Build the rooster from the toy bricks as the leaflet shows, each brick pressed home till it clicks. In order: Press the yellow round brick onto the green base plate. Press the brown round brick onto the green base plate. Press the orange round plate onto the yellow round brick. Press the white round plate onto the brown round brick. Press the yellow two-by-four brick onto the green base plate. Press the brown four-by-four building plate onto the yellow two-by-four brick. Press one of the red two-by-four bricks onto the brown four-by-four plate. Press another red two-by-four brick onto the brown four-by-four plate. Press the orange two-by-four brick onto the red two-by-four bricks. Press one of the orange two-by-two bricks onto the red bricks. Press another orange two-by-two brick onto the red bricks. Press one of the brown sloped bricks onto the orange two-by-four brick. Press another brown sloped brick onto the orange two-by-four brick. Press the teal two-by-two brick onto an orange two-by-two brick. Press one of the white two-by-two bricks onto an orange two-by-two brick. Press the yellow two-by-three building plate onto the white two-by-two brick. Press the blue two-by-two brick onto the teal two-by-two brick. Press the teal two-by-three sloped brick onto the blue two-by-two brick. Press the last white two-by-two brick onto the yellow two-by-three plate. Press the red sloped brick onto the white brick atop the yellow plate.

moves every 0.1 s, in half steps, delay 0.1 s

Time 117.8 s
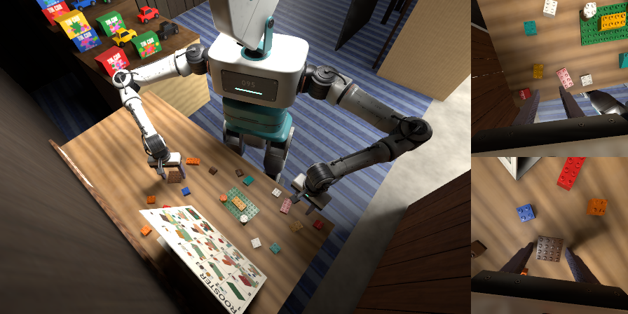C557 R422733375500600500400500498080e387645438 L562716330500600500432500573051e631637357

R500500500500500500460
R500500500500500500490
R502496500500500500490
R508478498500496500490
R518458491500492500500
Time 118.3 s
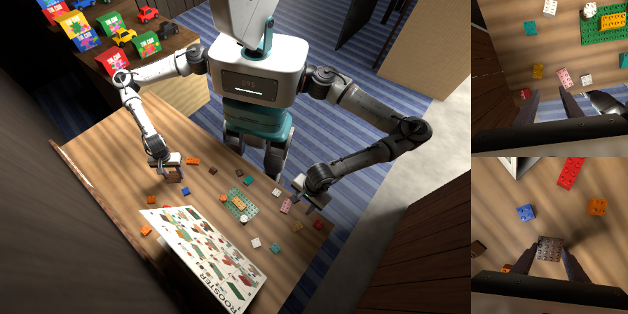C557 R422733375500600500400500498063e387645438 L562716330500600500432500573051e631637357

R551454475500484500500e506486459
R587462459500476500500
R605476451502472500500
R612488447502470500500
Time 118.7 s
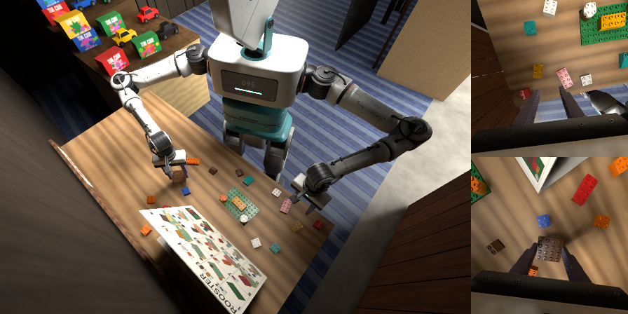C557 R431725371500600500401500489063e389643429 L562716330500600500432500573051e631637357

R614494446500470498500
R614494446498470499500e564506403
R612496447498470499500e573502407
R614496446500468500500
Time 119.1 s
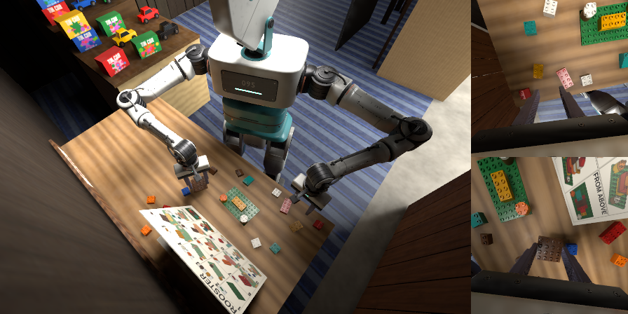C557 R458722358500600501407500464063e402646406 L562716330500600500432500573051e631637357

R614498446500468500500
R614500444498470499500
R605502451498472499500
R592504456498476499500
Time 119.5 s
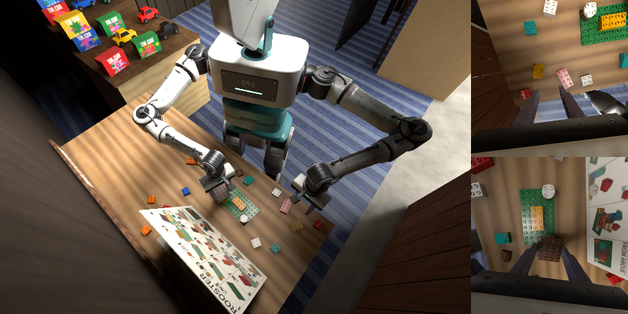C557 R484722346500600501418500443063e422647388 L562716330500600500432500573051e631637357

R566506469498484499500
R540504479498490499500e537496484
R516502490
R503500497
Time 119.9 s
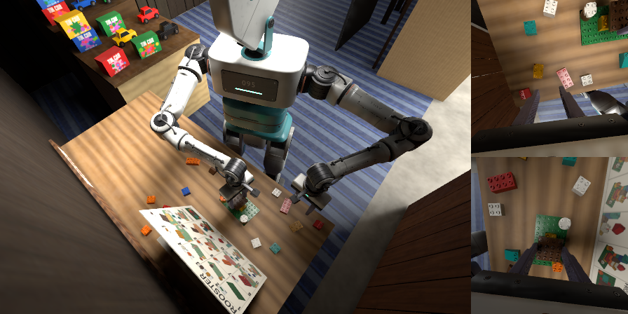C557 R499723339500600500426500432063e437648381 L562716330500600500432500573051e631637357

hold
R500500500
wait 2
R500500500500498500500
hold
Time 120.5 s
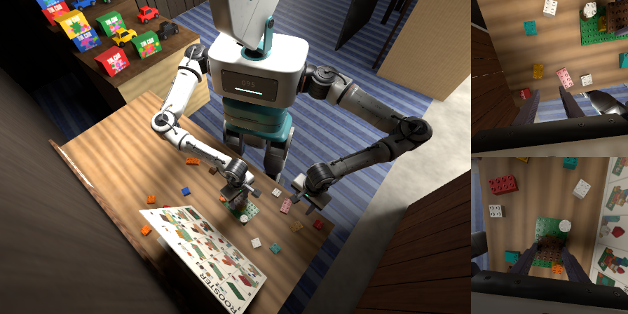C557 R499723339500600500427500432063e437647381 L562716330500600500432500573051e631637357

hold
R500506500
R500514498
R500516498500498500500
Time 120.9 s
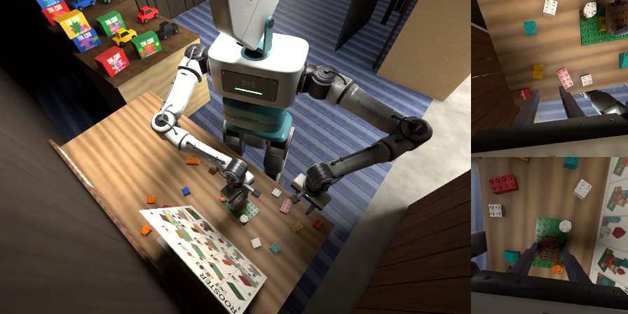C557 R499724339500600500427500432063e437648381 L562716330500600500432500573051e631637357

R500516500
R496520501
R492526502
R490532502
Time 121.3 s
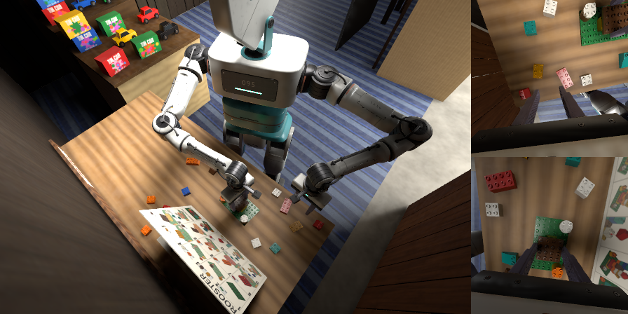C557 R499726339500600500428500431063e438649381 L562716330500600500432500573051e631637357

R488536503
R488536503
hold
hold
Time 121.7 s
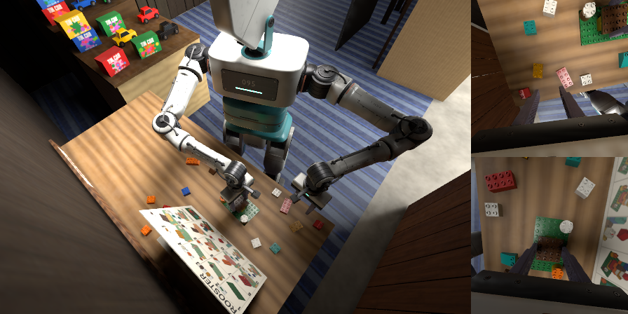C557 R499727339502600499428500431063e437650382 L562716330500600500432500573051e631637357

R494518501
R498504500503502503521
R498500500
hold
hold
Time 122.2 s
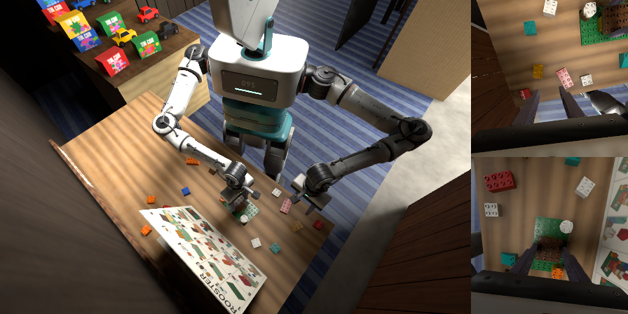C557 R499727339501600500427500431063e437650381 L562716330500600500432500573051e631637357

hold
hold
R500496500 L498502500500498500500
R500474500 L485508508500488500500
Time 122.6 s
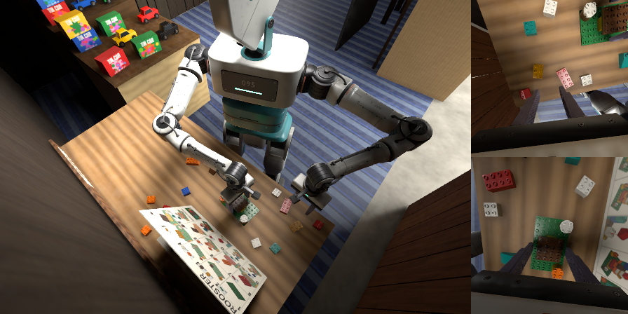C557 R499727339500600500427500431084e438650381 L562716330500600500432500573051e631637357

R496454501 L470518518500476500500
R467454508 L455524526500466500500
R433468519e434476523 L449526527500460500500
R400482528e413480539 L458522523500468500500
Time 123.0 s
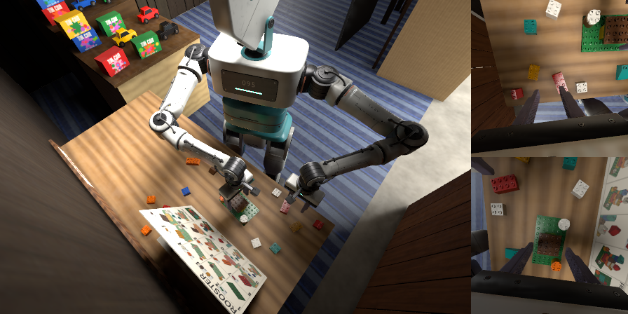C557 R497720340500600500427500431084e434647382 L556719333500600500421500561051e627639354

R383492534 L475514515500480502500
R377496537 L489506507500490502500
R375498538
R375498536
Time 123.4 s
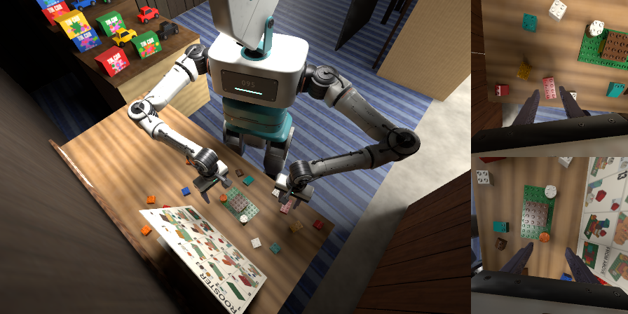C557 R472717346501600499427500431084e413644394 L550723337500600500411500546051e623641351

R377498535e430484580 L500500500
R385498533e441482577
R398498528
R425500521
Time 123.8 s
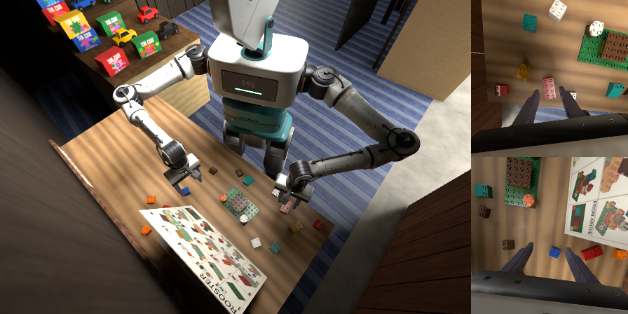C557 R445716354501600500427500431084e397641412 L550723337500600500411500546051e623642351

R454500514
R479500507
hold
hold
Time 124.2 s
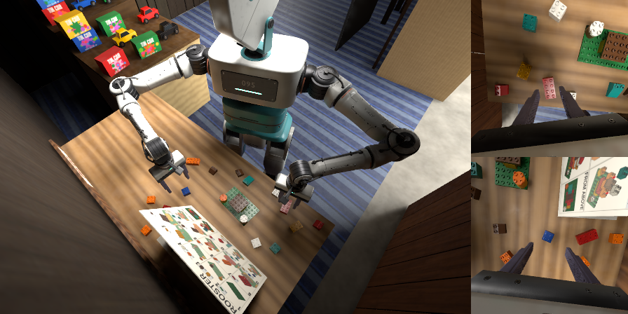C557 R434716357501600500427500431084e392640420 L550722337500600500411500546051e623642351

hold
hold
hold
hold
L500522500
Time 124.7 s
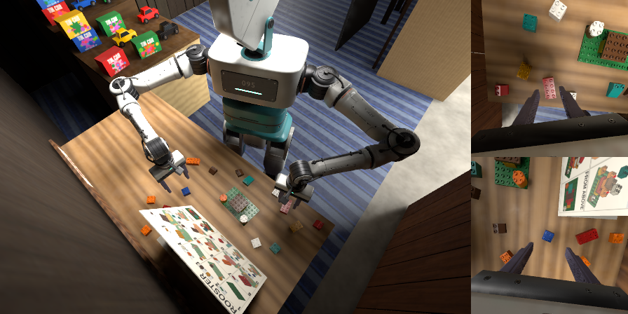C557 R434716357500600500427500431084e393640420 L550722337500600500411500546051e623642351

L500542500
L500542502
L500530500
L500518500
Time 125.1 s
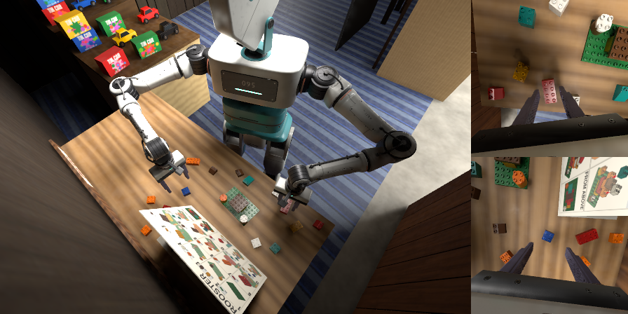C557 R434716357500600500427500431084e393640420 L550730337500600500411500546051e622644351

L500510500500498500460
L500506500500498500460
L500502500500500500460
L500500500500500500460
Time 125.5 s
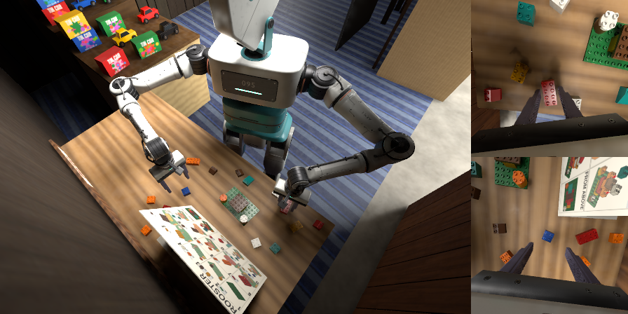C557 R434716357500600500427500431084e393640420 L550732337500600500411500546035e621645351

L500500500500500500490
L500500500500500500490
L500496500500498500490e500492498
L494476501500492500500e497484495
L482456501500482500500
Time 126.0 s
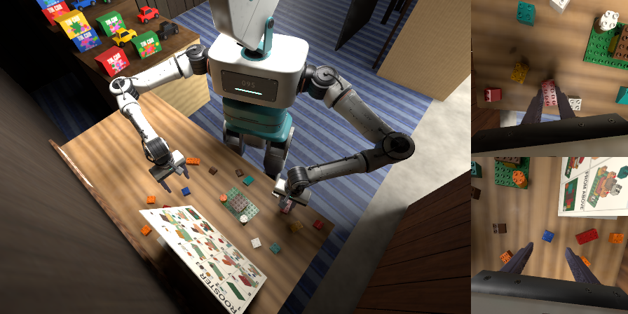C557 R434716357500600500427500431084e393640420 L550732337500600500411500545030e621645350

R500500500 L446454499500460500500
L411460498500440500500
L390472499500430498500
L384484499500426500500
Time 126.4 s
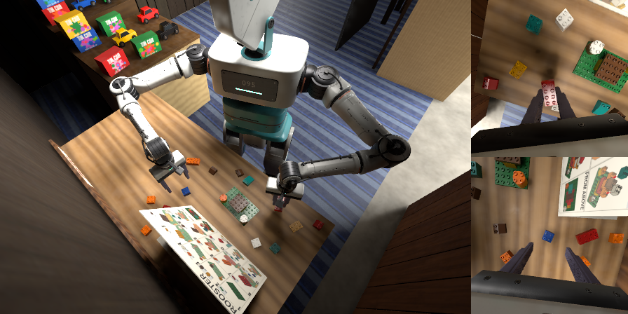C557 R434716357500600500427500431084e393640420 L539723337500600500402500518030e613644345

L382494499500424502500e393514467
L384498499499426502500e389510477
L390502499498430500500
L403504500499438502500
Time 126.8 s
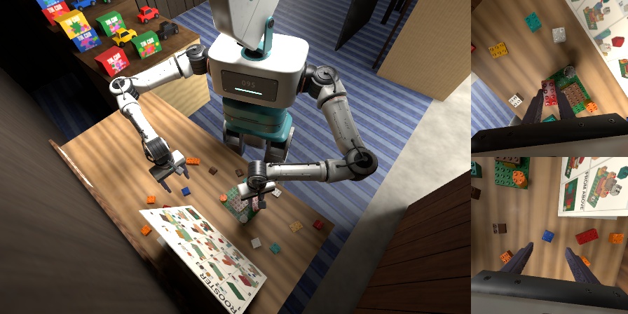C557 R434716357500600500427500431084e393640420 L513720336501600501407501463030e588647337

L430504499499454502500
L458504498499472502500
L481504499500486502500
hold
